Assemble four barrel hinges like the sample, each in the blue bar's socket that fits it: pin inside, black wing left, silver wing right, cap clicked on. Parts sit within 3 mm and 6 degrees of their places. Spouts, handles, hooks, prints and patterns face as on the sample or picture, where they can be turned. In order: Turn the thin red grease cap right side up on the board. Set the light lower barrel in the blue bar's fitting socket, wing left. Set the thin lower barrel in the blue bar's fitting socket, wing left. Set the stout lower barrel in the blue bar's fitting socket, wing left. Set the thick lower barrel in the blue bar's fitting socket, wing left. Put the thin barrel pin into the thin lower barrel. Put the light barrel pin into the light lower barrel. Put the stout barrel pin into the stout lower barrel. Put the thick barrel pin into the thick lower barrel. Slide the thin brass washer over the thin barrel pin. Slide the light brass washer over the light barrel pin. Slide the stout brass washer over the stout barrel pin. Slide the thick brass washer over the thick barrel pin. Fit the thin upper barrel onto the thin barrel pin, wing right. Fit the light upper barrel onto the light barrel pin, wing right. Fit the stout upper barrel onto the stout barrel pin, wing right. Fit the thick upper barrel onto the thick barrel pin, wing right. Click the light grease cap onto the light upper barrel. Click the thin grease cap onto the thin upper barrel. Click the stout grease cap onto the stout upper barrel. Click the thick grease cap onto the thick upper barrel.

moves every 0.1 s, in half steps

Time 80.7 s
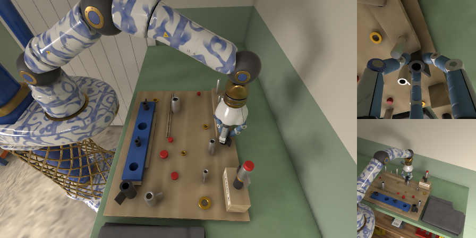C549 R534622340500600500554500416024t500480647i517510648m482510647e459534360

Rt500508496i489494494m511494494
Rt500513494i483490490m518489490
Rt500513494m517490491
hold
Rm517491491
hold
Rt500513494i483490490m518490490
hold
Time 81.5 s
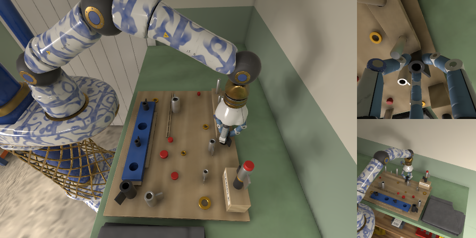C549 R534622340500600500554500416021t500481646i516509646m484509646e459534360

Ri482490490
Rt500514493i482490489m519489489
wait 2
R497474499
R496450498500494500500
R488430496500480500500
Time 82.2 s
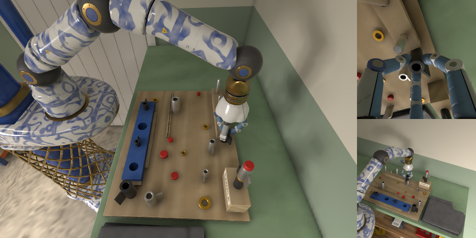C549 R534617340500600500555500417021t500481646i516509646m483509646e458532360

R476426492500464500500
R452440486500444500500
R432464480500426500500
R420484474498414501500
R417494473499410503500
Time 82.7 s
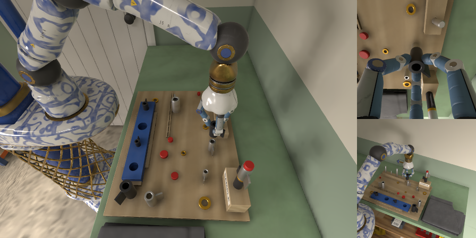C549 R520605336501600500590499457021t500481646i516509646m483509646e445518357

R417498473499410503500
R417498473501410502500
R416498474500408500500
R416498474500408500500
R416498474499408503500
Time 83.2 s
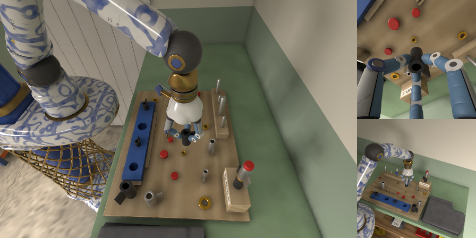C549 R498605329501600500593499537021t500481646i516509646m483509646e429506352

R417498473499410503500
R417498473499410503500
R417496473500410500500
R417496473500408500500
R419498475500410500500
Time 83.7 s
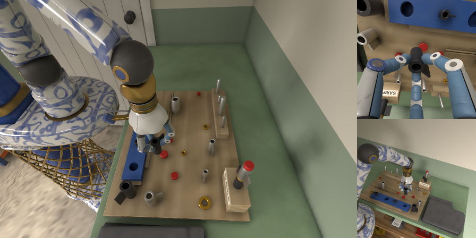C549 R477605321501600500536500593021t500481646i516509646m483509646e413500350

R419502475499420503500
R421506475499432503500
R439518480498450501500
R463528488500468500500
R484522494
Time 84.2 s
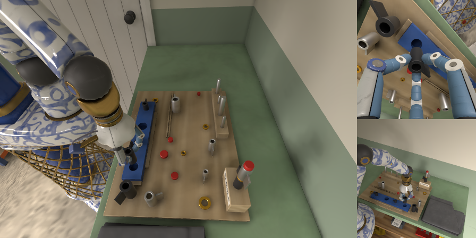C549 R460609316501600500483500598021t500481646i516509646m483509646e405497351

R494508499
hold
hold
R502510499500498500500e500504486
R501522497500496500500
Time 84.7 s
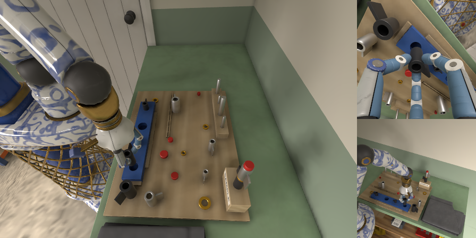C549 R459611316500600500481500598021t500481646i516509646m483509646e405498350

R501526497500496500500
R502524499500496500500
R500520500
R499518498
R500520500
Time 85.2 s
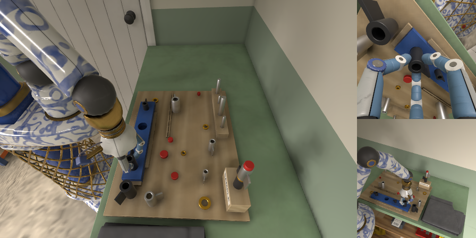C549 R459618315500600500478500598021t500481646i516509646m483509646e408500345

R500522500
R500514500
hold
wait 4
R500500500
Ri482490490m519490490
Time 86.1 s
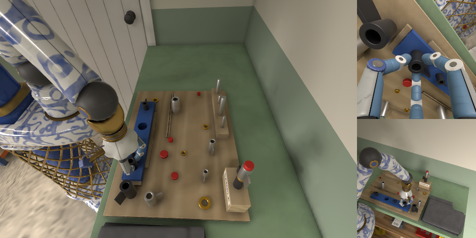C549 R459621315500600500478500598021t500482646i516509646m483509646e409501344

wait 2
Rt500507497i491494496m510495496
Rt500499500i499500500m500499500
Ri501500500m499500500
Rt500499500i501501500m499501500
Rt500499500i501501500m499501500
R500498500t500498500i502501500m498501500
R500484500t500491500i508505500m493504500
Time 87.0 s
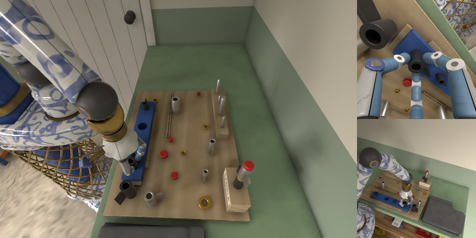C549 R459621315500600500478500598027t500478647i518511647m481511647e409501344

R499468496
R500456478
R501452454m497502500
R501470432
R500490421
